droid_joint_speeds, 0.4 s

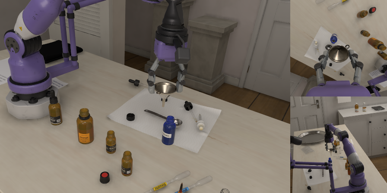R joints -16 38 58 2 84 56, 395 111 163, -1 -1 -100, -67 -75 1, 55. Camera 660 -353 436, -50 72 -49, 80 60 6

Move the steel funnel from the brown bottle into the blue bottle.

[-0.04, 0.26, -0.30, 0.00, 0.03, 0.04, 0.45]
